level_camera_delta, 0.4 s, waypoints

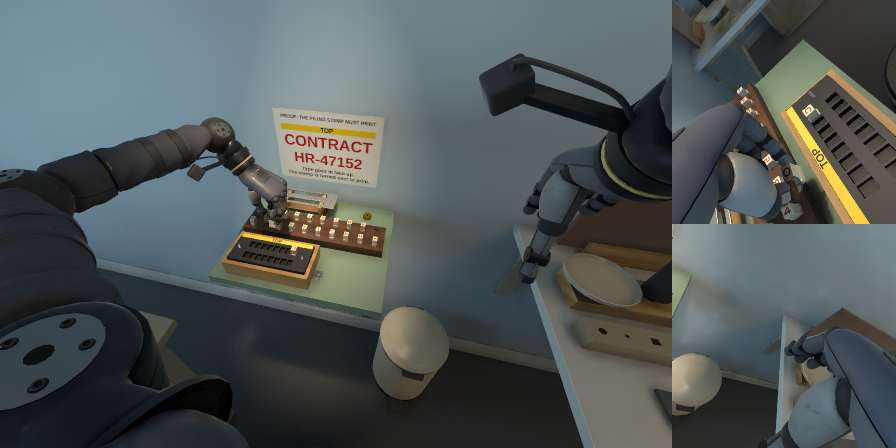R 227 224 217, 0 100 0, 52 0 85, 96, tips 15 -12 123, 21 106 124, 4 106 125, -13 107 122, -28 104 102. L -158 452 496, 1 100 0, -94 1 34, 3, tips 15 -34 124, 16 -59 125, 6 -44 67, -10 -41 60, -22 -41 54. Camera 1352, 0 69 73, 100 0 0

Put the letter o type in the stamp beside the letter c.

L517501475500577501497t501495499i500506498m500500500r500500500l500500500
